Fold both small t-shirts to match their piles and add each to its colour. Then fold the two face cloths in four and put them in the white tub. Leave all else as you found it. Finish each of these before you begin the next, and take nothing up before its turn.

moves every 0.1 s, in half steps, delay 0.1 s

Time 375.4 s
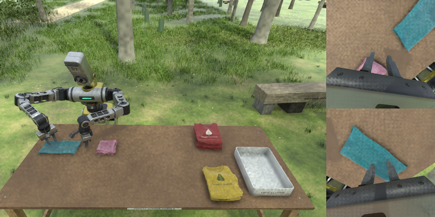C533 R325741509503600509429509430036e267680549 L384738504485598509441484579038e443690548

R544500512496534507500 L541496518501468492500
R544502514498536508500 L539498517501468492500
R546502515496536507500 L538498519501466492504
R546502515496534507500 L536498520501466492500
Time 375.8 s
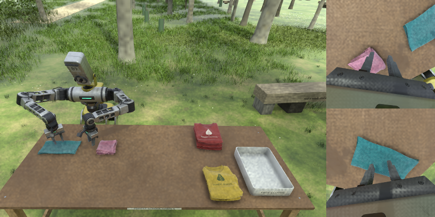C533 R335742512500600506413503451036e273677547 L392738508489599506422488561042e451688552

R544502514496532507500 L534498519500466494500
R542504514496532505500 L532500517500466494500
R540504513494532504500 L532500519498466493505
R540508513494532504500 L529500520499466491500
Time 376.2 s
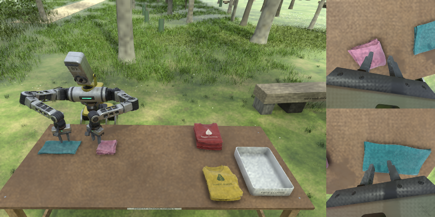C533 R344742515497600503404498472036e281674545 L399737512493600503409492540047e457687557

R540512513494532504500 L529500520498464493503
R538520512494532504500e541488497 L527502519498464493500
R534528513494530504500 L523502520498466493503
R527536509497520503500 L515502520499466491500
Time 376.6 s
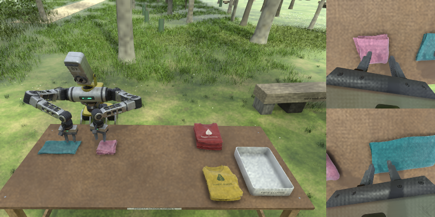C533 R352747517494600500400494494036e290672544 L404738516498600500401498515053e462686561

R520542504497512501500 L510502516501468492500
R512540502 L503504511501474492500
R506532502 L500504506500482494500
R500518500 L499502504499492496500
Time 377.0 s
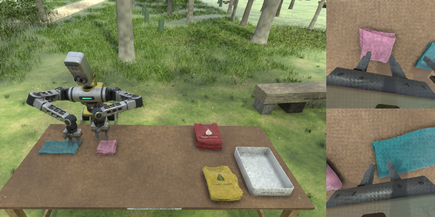C533 R354755518493600500400493498036e294675542 L405738518503600500400503498053e462685561

L501502503501498498500
R500500500
L500500500
R500502500
R500510500
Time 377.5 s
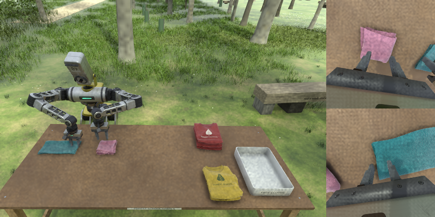C533 R354756518493600500400493498036e294676542 L405739519503600500400503498053e461685561

R498518499
R498522499
R498524499
R498518499
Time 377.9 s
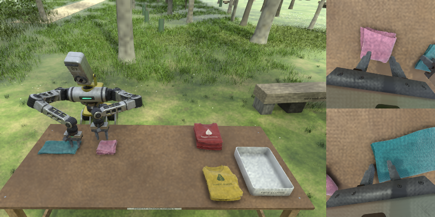C533 R354760518493600500400493498036e294678541 L405738519503600500400503498053e461685561

R500512500
R500508500
R500508500
R499510502
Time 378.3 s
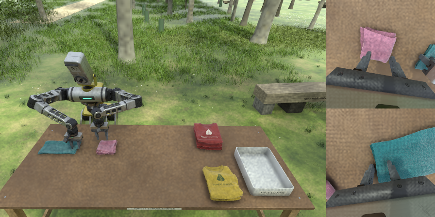C533 R354761518493600499400493498036e294679540 L405738519503600500400503498053e461685561

hold
hold
R498506499500500500495
R497508501
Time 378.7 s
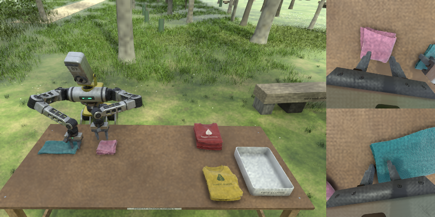C533 R353761518493600499400493498032e294679540 L405739519503600500400503498053e461685561

R496508501501500498491
R497506501503500499500
R497508501503500499490
R496508501500500500490
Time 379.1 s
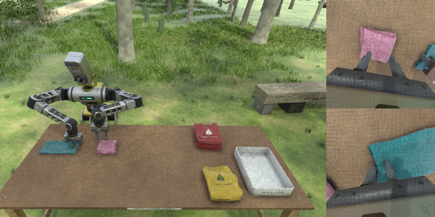C533 R353761518493600500400493498018e294679540 L405738519503600500400503498053e461685561

R496508501500500500494
R496508501
R496508501501500498493
R493508502501500498493
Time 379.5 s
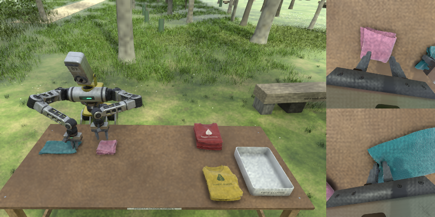C533 R352761517493600499400493499009e293679541 L405738519503600500400503498053e461685561

R493508502502498501495
R493508502502498501495
hold
hold
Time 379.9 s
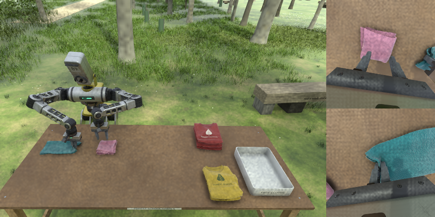C533 R352761518494600499400494498005e292679541 L405738519503600500400503498053e462685561

hold
hold
R496492501503500499500
R491480501501500496500
R487466502501500492500
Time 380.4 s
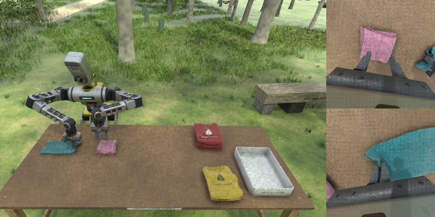C533 R350758518496600500400496498005e290678541 L405739519503600500400503498053e461685561

R482454503501500490500
R476452503502500488500
R470456501502500488500
R462462500502500486500
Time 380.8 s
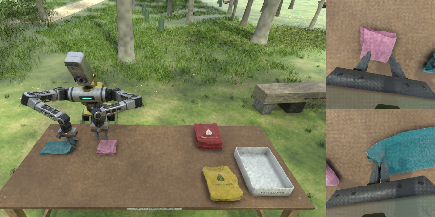C533 R346750518503600500400504498005e280675545 L405738519503600500400503498053e461685561

R458468499501500485500
R454474500501500485500
R452478499501500485500
R450482498501500485500
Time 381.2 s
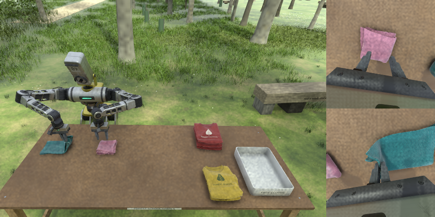C533 R336744518514599501401514498005e266675551 L405738519503600500400503498053e462685561

R452486499501500485500
R460492500502500488500
R473496499501500492500
R485498499
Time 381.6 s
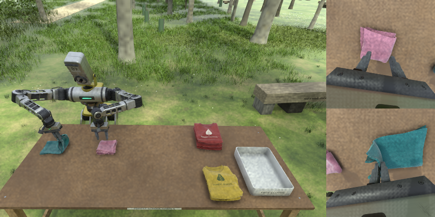C533 R328741518523597501403523498005e256679557 L405738519503600500400503498053e461685561

R496500499
hold
R500500500501500498500
R500500500
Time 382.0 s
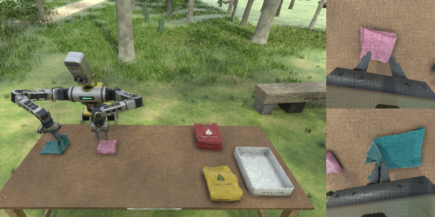C533 R327741518524597501403524498005e255679558 L405739519503600500400503498053e461685561

hold
hold
hold
R490500499499500496500
R479500499499500489500
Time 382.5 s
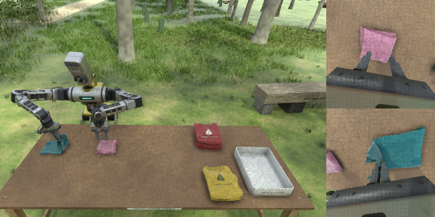C533 R327741518524597501403524498005e254679558 L405738519503600500400503498053e461685561

R468502500499500483500
R462504500501500479500
R458506499501500477500
R459508497500500475500
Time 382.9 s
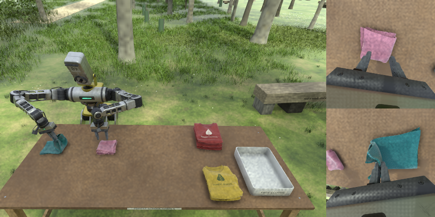C533 R320742518536593501407536498004e245686566 L405738519503600500400503498053e461685561

R459512497500500475500
R461514498500500475500
R463518498502500475500
R465522499502500475500
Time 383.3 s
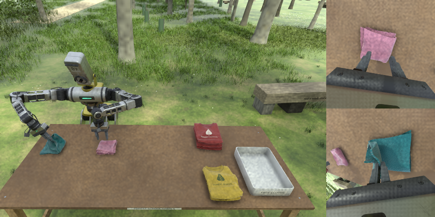C533 R310745517554584501416554498004e237693575 L405738519503600500400503498053e462685561

R466526500502500475500
R468528500500500475500
R471530499500500475500
R475530498500500475500
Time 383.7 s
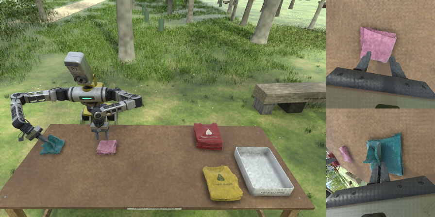C533 R304750517567574501426567498004e234699580 L405739519503600500400503498053e462685561

R481526500501500479500
R487518500501500485500
R494508500
hold
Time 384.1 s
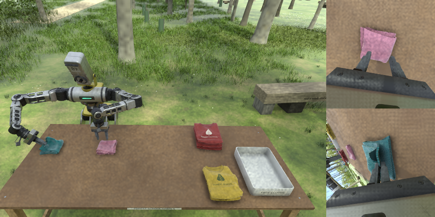C533 R300755517576565501435576498004e233702582 L405738519503600500400503498053e461685561

hold
R500500500500500500510
R494502500501500498503
R487500500503498499521
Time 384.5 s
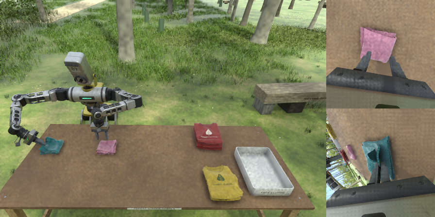C533 R300755517577564501436577499007e233702582 L405739519503600500400503498053e461685561

R483496501501498503500
R479492499501500504509
R471494499499500508500e498488508 Le500500500
R465498499501500511500
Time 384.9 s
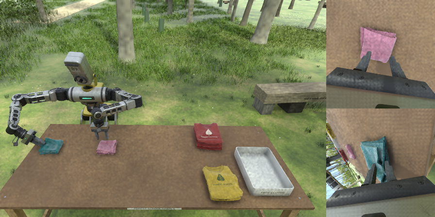C533 R294754517574568502432574499024e233701583 L405739519503600500400503498053e461685561

R465498499499500515500
R463498498499500516500
R465490497499500516500
R471484499500500519500
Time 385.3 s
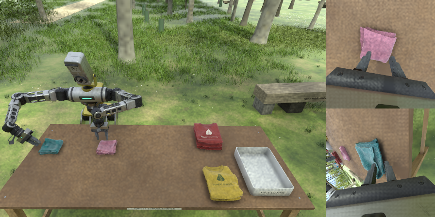C533 R287753517565576502424565499024e232700585 L405739519503600500400503498053e461685561

R479476499499500521500
R489472501499500523500
R496470499499500523500
R501468498499500523503
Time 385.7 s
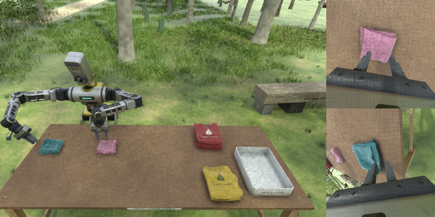C533 R284747517554584501416554498024e232697585 L405738519503600500400503498053e461685561

R502468501499500521500
R504470501501500517504
R504476501500500513500
R503482499499500508500
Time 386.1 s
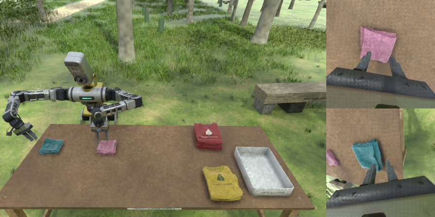C533 R285741517543591501410543498028e233694583 L405739519503600500400503498053e461685561

hold
hold
R502500501
hold
R504498501501498503507 L500500500500500500503
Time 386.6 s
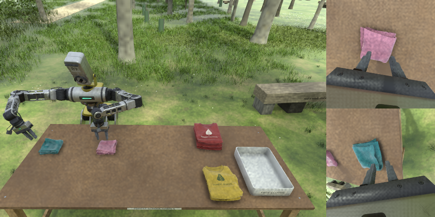C533 R285740517541591501409541498028e234694582 L405739519503600500400503498053e461685561

R515494501499498508500
R531488502499500516517 L497502501
R552484502499500527500e525464462 L496504501
R566484503499500535506 L491508501499500497500
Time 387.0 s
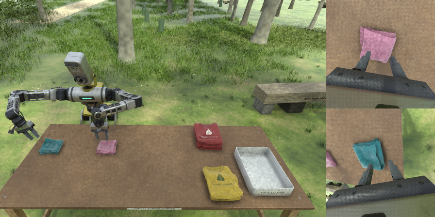C533 R290738517533594501406533498045e237690577 L405739519503600500400503498056e461685561

R577488502498500537500 L489510501
R581496503497500535504 L487510502499500496500
R583506504498500531500 L487512502
R580518505499500529500 L485516501501500496500
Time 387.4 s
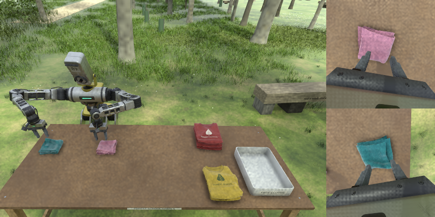C533 R306736517507600500400507497055e250680563 L402741519506600500400506498056e459685559

R577534504500500525500e584474437 L480526502502500494500
R566544503500500519500e576486447 L479534501500500494500
R544546502499500510500 L483534501499500496500
R523540501499500504500 L489528501
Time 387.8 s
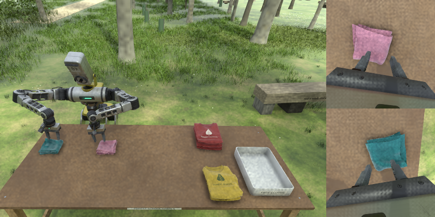C533 R322744518490600500401490497055e265677551 L398747519510600500400510498056e455687555

R508524501 L496516501
hold
hold
hold
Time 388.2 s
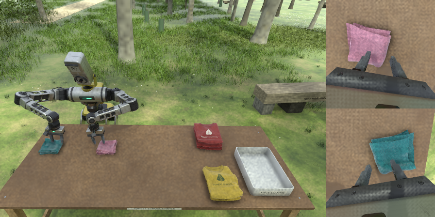C533 R323748518489599500401489497055e266678550 L397749520510599500401510498056e455688555

R500514500 L499512502
R502530501500500500497 L497524501501500498497
R501538503 L497532501
R502534501501502498500 L499528502
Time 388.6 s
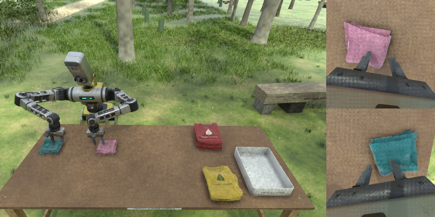C533 R324753518489599500401489497052e266680549 L397754520511599500401511498053e454690554

R500522500 L499518502
R500508500
hold
hold
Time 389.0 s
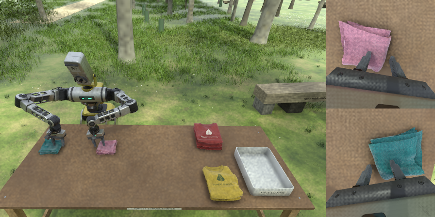C533 R324756519490600500401490498052e266682549 L397756520511599500401511498053e454691554

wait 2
R500504500 L502504501
R498512499 L502514501
R498520499 L503522499
R498522499 L503524499
R498518499 L502520501
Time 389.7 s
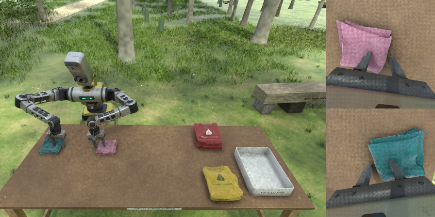C533 R323759518490600500401490498052e266684548 L397759520511599500401511498053e454692553

R498514499 L502514501
L502512501
L502510501
hold
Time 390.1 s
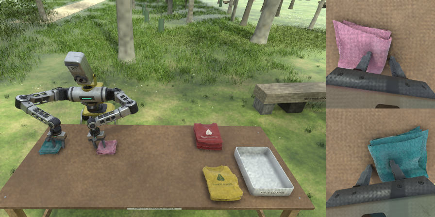C533 R323760518490599500401490498051e266684548 L397760520511599500401511498052e454693553

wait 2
R498508499
R497508501500500500494 L504508501499500502493
R496506501
R496506501501498498493 L504508501501500503493
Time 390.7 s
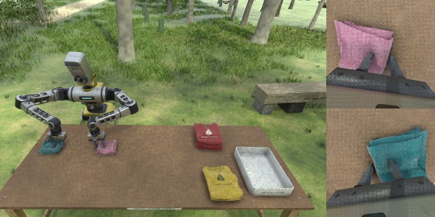C533 R323760518489599499401489498039e266684548 L398760520512599499401512498040e454693553

R496508501
R496508501503500499490 L504510501502500501490
R494508500502500501490 L506508500502500501490
R496508501500500500495 L504508501501500503495
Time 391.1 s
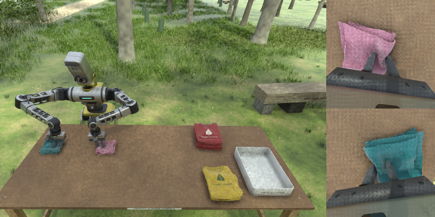C533 R322760518489599500401489498029e266684548 L399760520512599500401512498029e455693554

R496508501 L506510500
R496510501501500498492 L506510502502500501490
R494508500503500499500 L506510502502500501490
R492510499503500499490 L508510501502500501491
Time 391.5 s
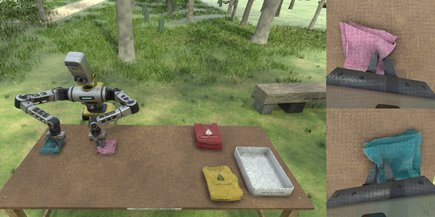C533 R321760518490599499401490498019e265684549 L399760520511599500401511498018e456693554

R487510500502500501490 L512510502500500500491
R487510500502500501494 L512512502501500498494
R491510501502500501494 L508510502503500499494
R494512500500500500495 L503510503503500499495
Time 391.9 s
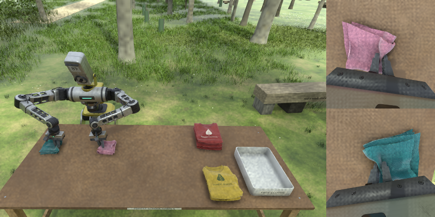C533 R320760518491600500400491497010e264684549 L401759520511599499401511497009e457693555

R496510501499500502495 L503510503503500499495
R496510501501502503495
hold
hold
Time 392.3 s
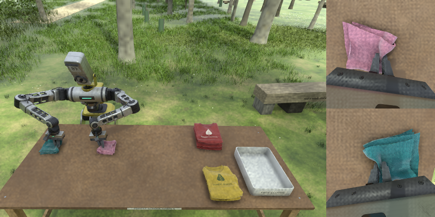C533 R320760518490600500401490498009e264684549 L401759520511599499401511497009e457693555

hold
R494496498 L506496502
R490482499 L510482503504502501500
R488462498501500498500 L512462502503502503500
R485446499501498496500 L515446501501500504500
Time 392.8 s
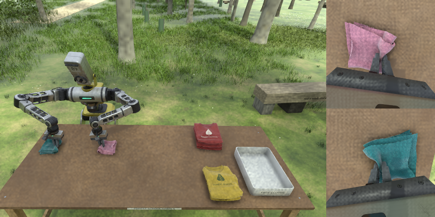C533 R318754518491600500400491498009e262683551 L403754520509600501400509498009e458691557

R484438499501498496500 L517438499501500504500
R481440500501500496500 L519440500501500504500
R482440498499500496500 L517440499501500504500
R482442498500500494500 L516440501500502506500
